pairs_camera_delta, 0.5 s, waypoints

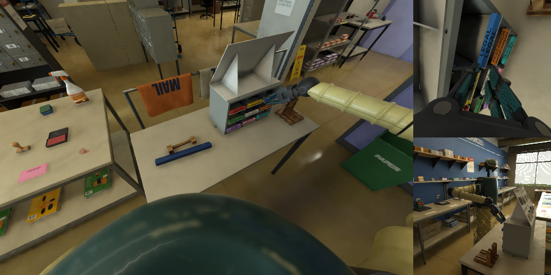R 388 -228 861, -32 1 95, 35 93 11, 24. Base. Head 8 51. Camera 767, 0 -62 -78

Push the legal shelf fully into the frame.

position x=+50 y=-26 z=+40 rotation rx=+0.1 ry=+0.1 rz=+0.1 | base forward=+0 left=+0 turn_left=+0.0 | head pan=+0.1 tilt=+0.0
